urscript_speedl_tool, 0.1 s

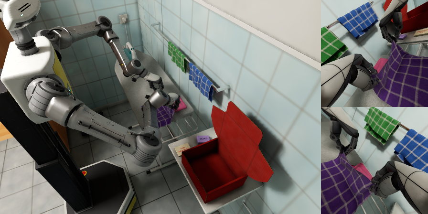R 24 869 884, 10 99 13, 60 -16 78, 0, tips 18 49 133, 25 59 136, 7 58 135, -11 54 131. L -67 883 1051, 15 99 -3, -98 16 14, 0, tips 19 -49 132, 25 -62 136, 6 -57 134, -11 -54 132. Base. Camera 999, -4 70 71, 100 6 0

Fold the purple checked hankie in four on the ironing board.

speedl(in_tool([0.033, -0.093, 0.023, -0.26, -0.02, -0.01]), a=5) # right
rq_move(255) # right
set_thumb([0.000, 0.000, 0.000]) # right
set_index([0.000, 0.000, 0.000]) # right
set_middle([0.000, 0.000, 0.000]) # right
set_ring([0.000, 0.000, 0.000]) # right
speedl(in_tool([0.057, 0.066, 0.022, 0.23, 0.02, -0.18]), a=5) # left
rq_move(255) # left
set_thumb([0.000, 0.000, 0.000]) # left
set_index([0.000, 0.000, 0.000]) # left
set_middle([0.000, 0.000, 0.000]) # left
set_ring([0.000, 0.000, 0.000]) # left
set_base([0.000, 0.000, 0.00])
